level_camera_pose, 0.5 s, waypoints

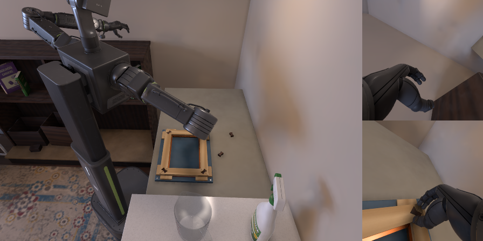R 115 846 862, 1 100 1, 72 -2 69, 23, tips 13 19 105, 20 55 105, 5 55 106, -8 34 50, -19 34 45. L -374 501 1419, 41 78 48, -81 55 -21, 45, tips 12 -10 104, 20 -68 105, 5 -68 105, -9 -33 56, -18 -33 50. Base. Camera 881, -1 66 75, 100 1 0
R529712465501600501572498569023t500500500i500500500m500500500r500500500l500500500 L407625605541578548419555479045t500500500i500500500m500500500r500500500l500500500 B500500500

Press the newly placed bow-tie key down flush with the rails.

R531712468501600501573498569022t500503500i500501500m500501500r500500504l501499504
